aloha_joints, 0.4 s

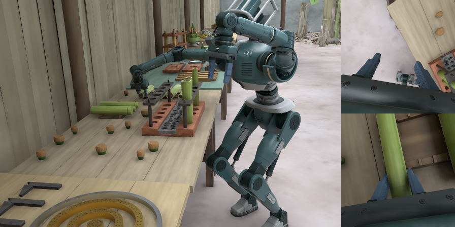R joints 93 74 -113 63 -105 91 -52, 354 -674 771, -37 -34 -86, -68 74 0, 39. L joints 124 38 -109 47 -73 99 10, 585 378 1075, 18 -2 -98, 3 -100 2, 77. Torso joints 262. Base. Camera 1429 1380 1350, -51 -81 -30, -84 54 -5
[2.160, 0.656, -1.908, 0.825, -1.265, 1.731, 0.169, 0.70, 1.625, 1.290, -1.964, 1.103, -1.825, 1.594, -0.899, 0.35, 0.262, 0.000, 0.000, 0.000]

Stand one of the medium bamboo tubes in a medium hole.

[2.160, 0.657, -1.908, 0.826, -1.265, 1.731, 0.169, 0.70, 1.709, 1.320, -1.930, 1.169, -1.876, 1.692, -0.922, 0.01, 0.262, 0.000, 0.000, 0.000]
